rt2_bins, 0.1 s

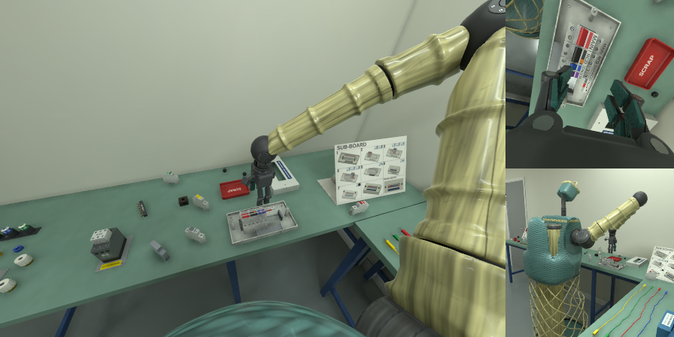R 579 -194 164, 12 1 -99, 99 6 12, 68. Base. Camera 131 -28 675, 75 -23 -62, -30 -96 0

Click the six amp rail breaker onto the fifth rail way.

0 143 144 131 127 114 139 101 128 128 128
